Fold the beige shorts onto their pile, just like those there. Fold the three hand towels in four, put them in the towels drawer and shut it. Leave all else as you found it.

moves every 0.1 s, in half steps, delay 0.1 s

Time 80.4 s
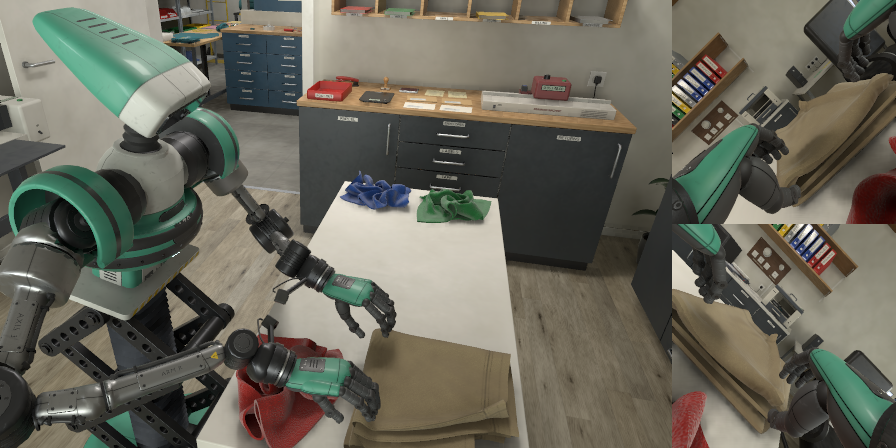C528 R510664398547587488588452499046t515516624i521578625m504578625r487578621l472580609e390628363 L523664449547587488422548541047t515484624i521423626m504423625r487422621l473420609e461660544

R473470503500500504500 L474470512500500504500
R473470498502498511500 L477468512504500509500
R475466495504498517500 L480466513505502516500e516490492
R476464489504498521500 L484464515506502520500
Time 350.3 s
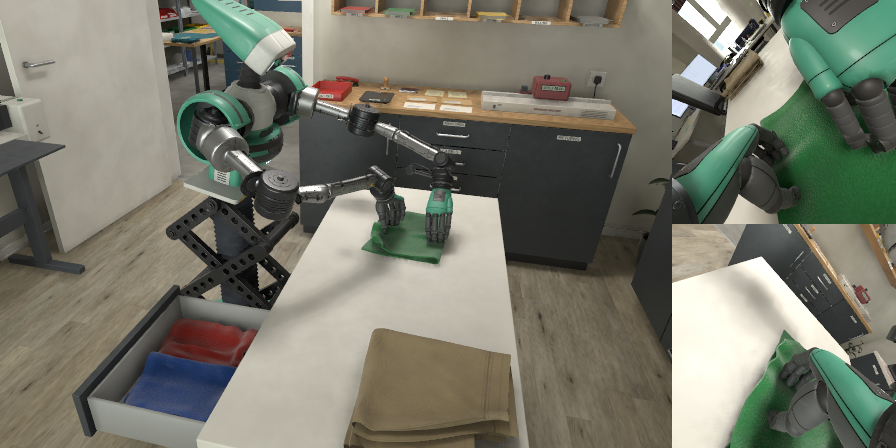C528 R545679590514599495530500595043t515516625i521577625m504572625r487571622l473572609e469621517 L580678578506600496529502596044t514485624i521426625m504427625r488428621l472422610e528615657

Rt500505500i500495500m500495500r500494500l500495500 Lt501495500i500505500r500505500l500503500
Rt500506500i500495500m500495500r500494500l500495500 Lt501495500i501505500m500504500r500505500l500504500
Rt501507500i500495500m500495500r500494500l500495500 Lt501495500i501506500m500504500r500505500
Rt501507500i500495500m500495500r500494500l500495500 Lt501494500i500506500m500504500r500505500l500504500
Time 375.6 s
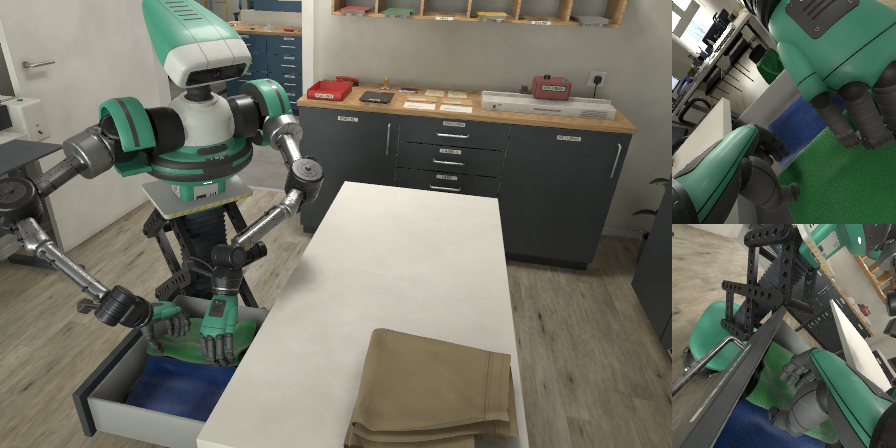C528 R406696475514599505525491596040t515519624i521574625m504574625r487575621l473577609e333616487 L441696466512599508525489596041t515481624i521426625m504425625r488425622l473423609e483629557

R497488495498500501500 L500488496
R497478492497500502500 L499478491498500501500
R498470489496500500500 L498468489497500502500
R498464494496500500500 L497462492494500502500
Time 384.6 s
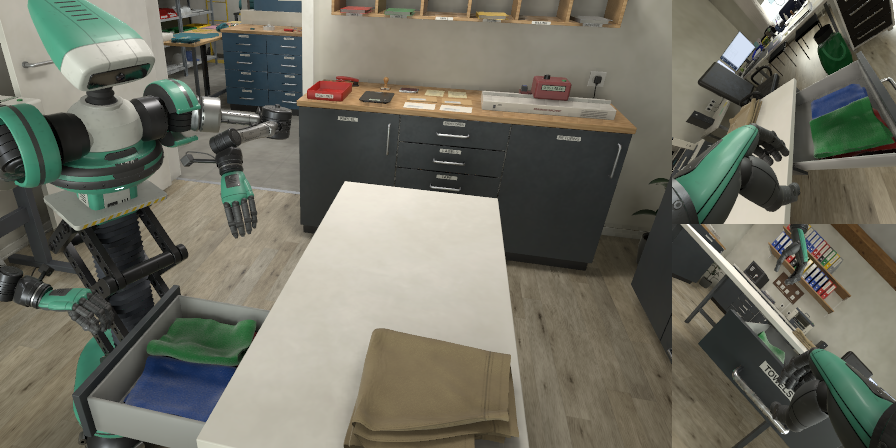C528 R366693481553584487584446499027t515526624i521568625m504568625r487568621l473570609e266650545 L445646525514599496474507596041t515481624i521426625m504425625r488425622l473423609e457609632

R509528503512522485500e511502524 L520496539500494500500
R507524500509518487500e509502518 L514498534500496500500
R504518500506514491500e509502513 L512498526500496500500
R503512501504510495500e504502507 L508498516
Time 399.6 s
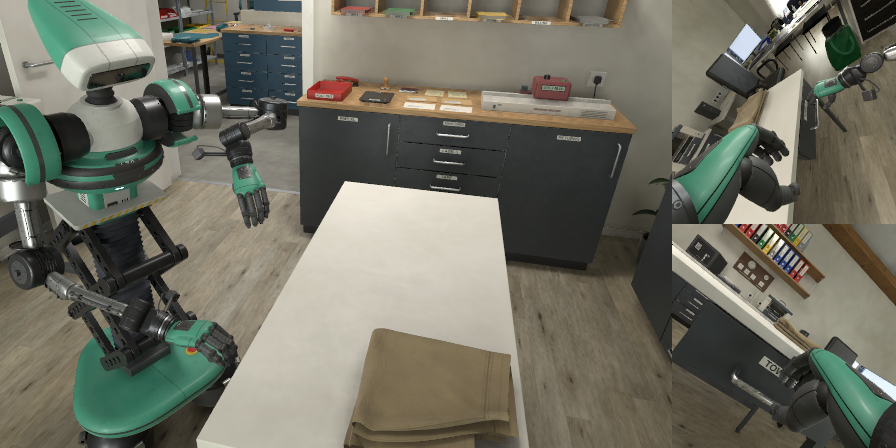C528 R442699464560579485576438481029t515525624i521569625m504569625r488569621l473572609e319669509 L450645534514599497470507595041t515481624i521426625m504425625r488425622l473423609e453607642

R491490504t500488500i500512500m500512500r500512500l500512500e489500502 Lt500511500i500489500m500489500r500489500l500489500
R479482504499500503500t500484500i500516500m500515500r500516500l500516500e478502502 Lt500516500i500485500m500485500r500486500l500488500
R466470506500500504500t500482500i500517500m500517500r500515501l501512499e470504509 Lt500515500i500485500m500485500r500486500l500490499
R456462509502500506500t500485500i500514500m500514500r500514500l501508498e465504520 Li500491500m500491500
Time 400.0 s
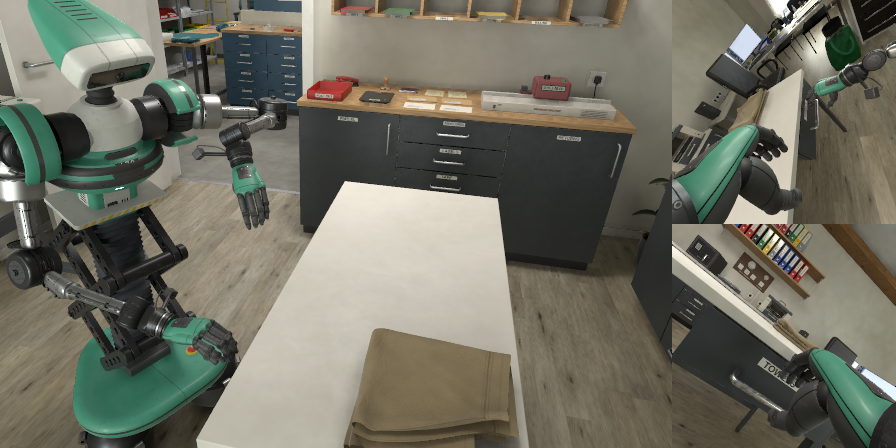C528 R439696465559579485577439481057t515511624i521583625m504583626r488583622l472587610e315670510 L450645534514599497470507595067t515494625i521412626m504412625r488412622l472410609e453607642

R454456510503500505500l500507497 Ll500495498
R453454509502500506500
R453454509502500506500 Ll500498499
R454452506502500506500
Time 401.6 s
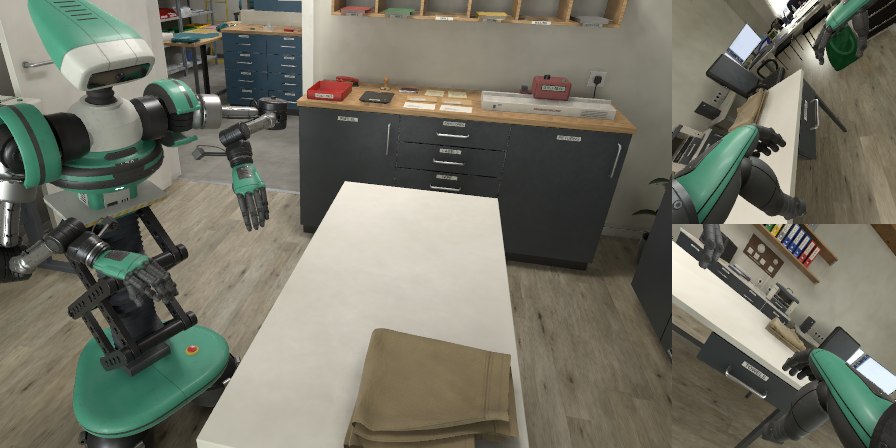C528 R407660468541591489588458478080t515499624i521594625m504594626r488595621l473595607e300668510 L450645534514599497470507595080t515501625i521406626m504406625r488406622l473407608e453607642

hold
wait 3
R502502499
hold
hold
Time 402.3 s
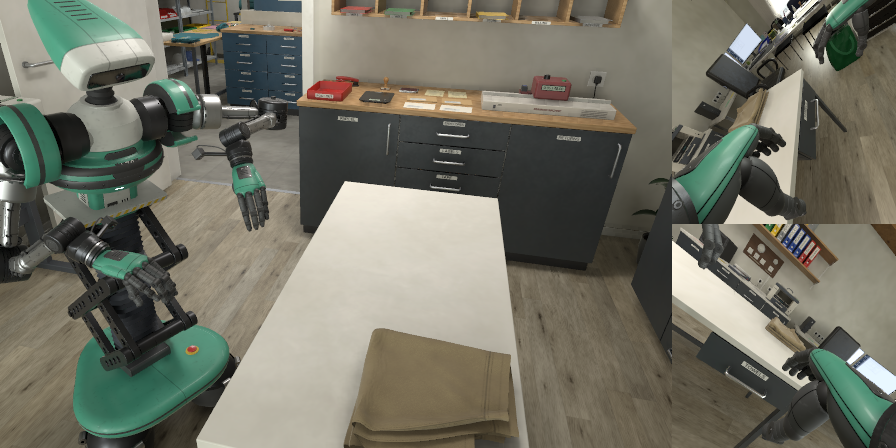C528 R407660468541591489588458478080t515499624i521594625m504594626r488595621l473595607e300668510 L450645534514599497470507595080t515501625i521406626m504406625r488406622l473407608e453607642

hold
hold
hold
R500500500
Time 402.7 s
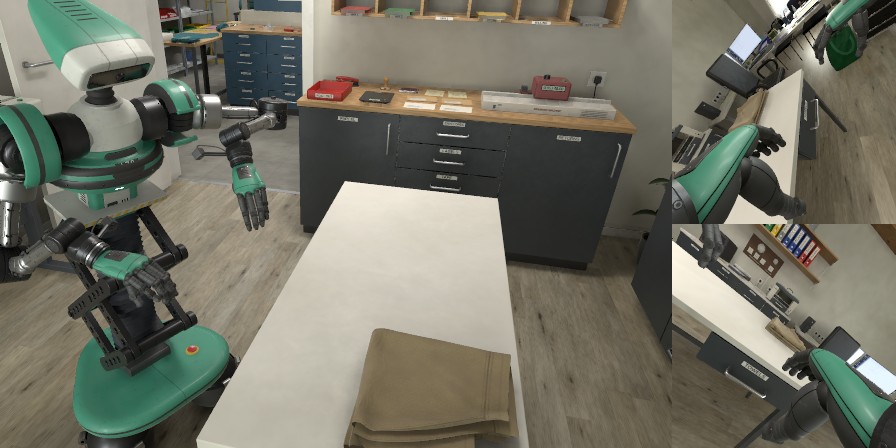C528 R407660468541591489588458478080t515499624i521594625m504594626r488595621l473595607e300668510 L450645534514599497470507595080t515501625i521406626m504406625r488406622l473407608e453607642

hold
hold
hold
hold
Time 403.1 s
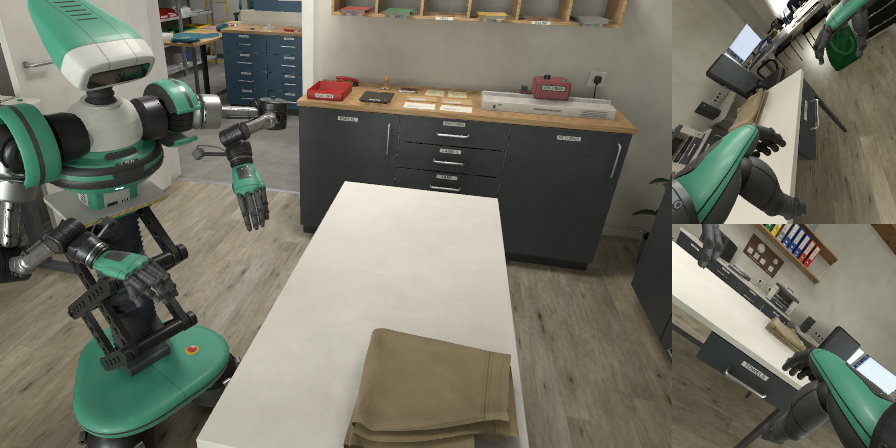C528 R407660468541591489588458478080t515499624i521594625m504594626r488595621l473595607e300668510 L450645534514599497470507595080t515501625i521406626m504406625r488406622l473407608e453607642

done
